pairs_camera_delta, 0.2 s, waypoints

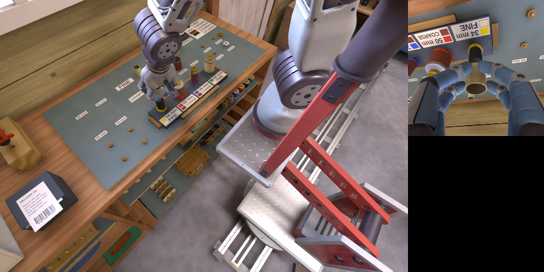R -150 -148 629, -22 23 95, -79 53 -32, 7, tips 18 -12 145, 18 11 144, -18 22 147, -18 -24 147. Base. Camera 1444, 1 -49 -87

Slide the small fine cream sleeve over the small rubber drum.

grip=-7 thumb thumb_x=+0 thumb_y=+7 thumb_z=-3 index index_x=+0 index_y=-10 index_z=-4 middle middle_x=+0 middle_y=-21 middle_z=-7 ring ring_x=+0 ring_y=+21 ring_z=-7 | base forward=+0 left=+0 turn_left=+0.0
